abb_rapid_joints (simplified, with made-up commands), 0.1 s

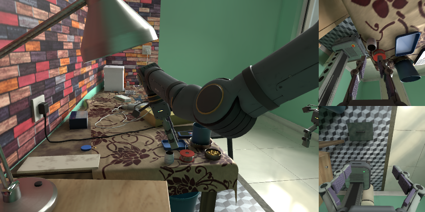R joints 22 0 81 0 -103 0, 531 -216 25, 0 0 -100, 0 -100 0, 106. L joints 30 34 64 49 -108 -115, 509 393 82, -10 -37 -93, 97 -26 0, 32. Torso joints 676. Camera -125 574 381, 94 -19 -27, -18 -98 5
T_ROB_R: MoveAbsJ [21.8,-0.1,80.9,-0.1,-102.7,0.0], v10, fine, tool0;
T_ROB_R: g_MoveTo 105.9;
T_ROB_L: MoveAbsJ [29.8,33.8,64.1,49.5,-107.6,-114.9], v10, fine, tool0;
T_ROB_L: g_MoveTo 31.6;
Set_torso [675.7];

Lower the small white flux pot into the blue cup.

T_ROB_L: MoveAbsJ [28.4,34.8,64.5,50.2,-106.7,-115.5], v60, fine, tool0;
T_ROB_L: g_MoveTo 14.0;
